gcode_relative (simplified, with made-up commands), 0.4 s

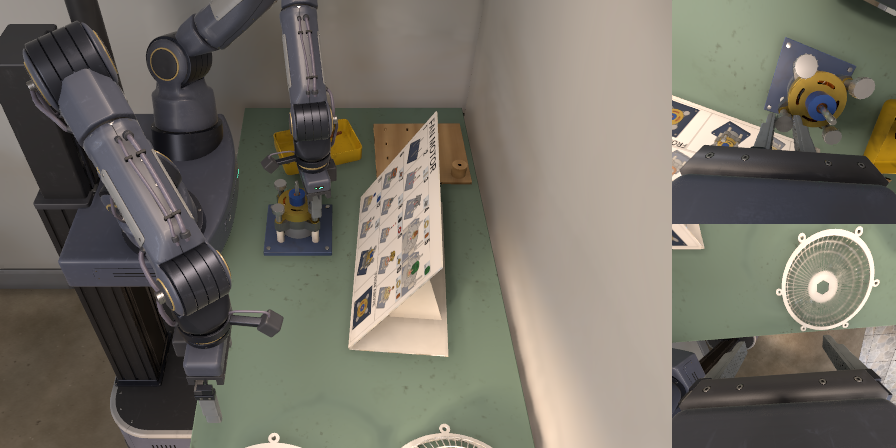R 231 -542 256, 0 0 -100, 0 -100 0, 110. L 353 -58 116, 0 0 -100, -24 97 0, 24. Base. Camera 402 -1026 1086, 0 69 -73, 100 0 0

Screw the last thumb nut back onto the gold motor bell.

T2 G91 G1 X0.3 Y0.1 Z-0.3 A0.0 B-0.1 C-51.3 S0.2
